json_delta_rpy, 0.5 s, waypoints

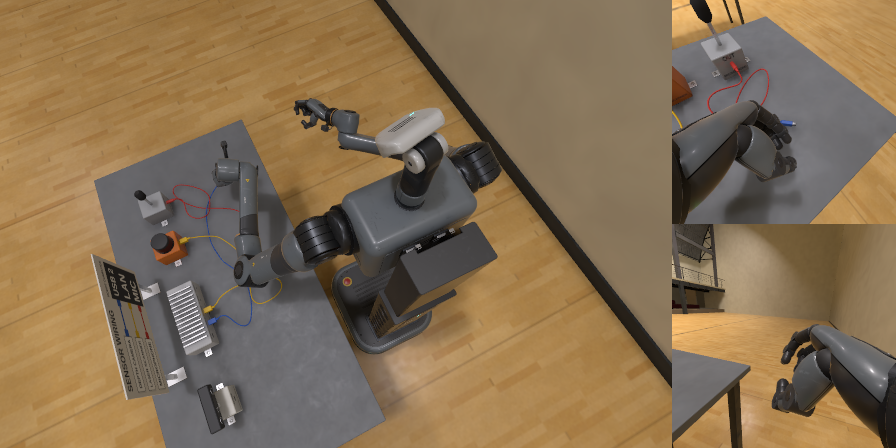R 668 65 147, 33 64 -70, 91 -1 42, 12, tips 17 26 108, 26 65 109, 6 44 75, -13 40 67. L 596 382 89, 35 -46 -81, -26 -88 39, 21, tips 17 -28 123, 25 -65 124, 6 -66 124, -13 -40 67. Base. Camera -205 272 1287, 34 -12 -93, -42 -91 -4

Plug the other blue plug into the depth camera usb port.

{"right": {"position": {"x": 0.0, "y": -0.1, "z": 0.1}, "thumb": {"thumb_x": -0.1, "thumb_y": 0.1, "thumb_z": 0.0}, "index": {"index_x": 0.1, "index_y": -0.1, "index_z": 0.0}, "middle": {"middle_x": 0.0, "middle_y": -0.2, "middle_z": -0.6}, "ring": {"ring_x": -0.2, "ring_y": -0.1, "ring_z": -0.4}}, "left": {"position": {"x": 29.5, "y": 58.9, "z": -12.6}, "rotation": {"roll": 30.1, "pitch": 7.2, "yaw": -17.7}, "thumb": {"thumb_x": 0.0, "thumb_y": 0.2, "thumb_z": -0.1}, "index": {"index_x": -0.1, "index_y": 0.1, "index_z": 0.4}, "middle": {"middle_x": 0.0, "middle_y": -0.1, "middle_z": 0.1}, "ring": {"ring_x": 0.0, "ring_y": 0.7, "ring_z": -0.5}}, "base": {"forward": -0.1, "left": 0.0, "turn_left": 0.0}}
